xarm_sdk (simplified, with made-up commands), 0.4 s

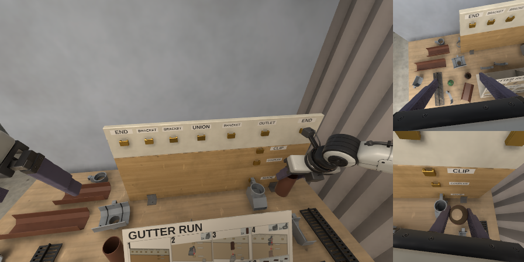R 528 -393 191, 46 -6 -88, -14 -99 0, 49. L 388 279 391, 34 0 -94, 0 -100 0, 128. Base. Camera 159 -10 659, 83 -9 -54, -11 -99 0
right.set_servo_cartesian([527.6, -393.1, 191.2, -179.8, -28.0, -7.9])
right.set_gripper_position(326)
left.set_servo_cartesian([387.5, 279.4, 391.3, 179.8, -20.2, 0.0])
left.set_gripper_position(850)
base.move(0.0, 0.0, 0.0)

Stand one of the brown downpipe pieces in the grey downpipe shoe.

right.set_servo_cartesian([550.8, -323.8, 207.3, -180.2, -29.9, -0.3])
right.set_gripper_position(284)
left.set_servo_cartesian([387.6, 279.4, 391.3, 179.8, -20.2, 0.0])
base.move(0.2, 0.0, 0.0)
